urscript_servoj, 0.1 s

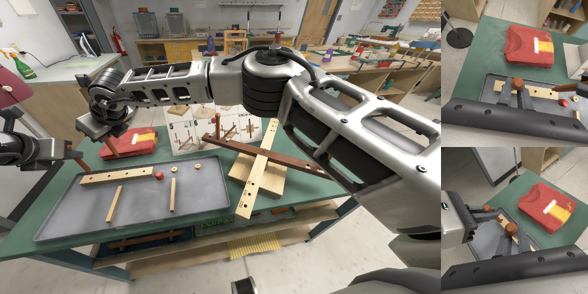R joints 99 -11 -101 62 -92 42 23, 522 239 197, 38 56 -73, 83 -56 0, 13. L joints 51 73 -50 112 -120 63 35, 515 342 147, 63 -5 -78, -8 -100 0, 13. Torso joints 404. Base. Head -13 43. Camera 121 -18 463, 72 -16 -68, -22 -98 0
servoj([1.7334, -0.1996, -1.7636, 1.0840, -1.5999, 0.7411, 0.4063]) # right
rq_move(226) # right
servoj([0.8926, 1.2669, -0.8777, 1.9582, -2.1026, 1.0968, 0.6058]) # left
rq_move(226) # left
set_torso([0.404])
set_base([0.000, 0.000, 0.0000])
set_head([-0.2192, 0.7451])

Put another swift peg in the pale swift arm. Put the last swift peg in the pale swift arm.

servoj([1.8437, -0.1489, -1.7198, 1.1320, -1.5406, 0.8193, 0.4367]) # right
rq_move(255) # right
servoj([0.9234, 1.2456, -0.8686, 2.0512, -2.0763, 1.1629, 0.6043]) # left
rq_move(255) # left
set_torso([0.403])
set_base([0.000, 0.000, 0.0001])
set_head([-0.2177, 0.7442])
